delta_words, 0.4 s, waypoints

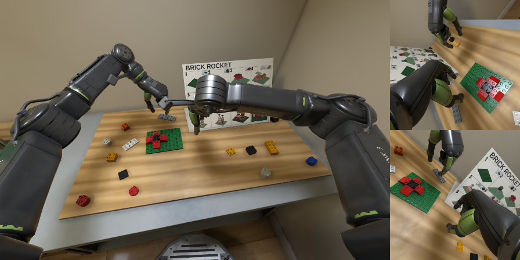R -1 369 377, 0 100 0, -20 0 98, 27, tips 15 17 124, 15 76 126, 7 43 74, -10 40 66, -21 39 60. L -145 375 471, 0 100 1, -98 0 21, 28, tips 15 -17 124, 15 -76 125, 7 -44 74, -10 -40 66, -21 -39 60. Base. Head -2 46. Camera 524, 0 72 69, 100 0 0

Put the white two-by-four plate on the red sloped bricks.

R right 0 close 1t500499500i500500500m500500500r500500500l500500500 L right 0 tipaway 0 open 13t499512502i499486502m500500500r500500500l500500500 B500500500
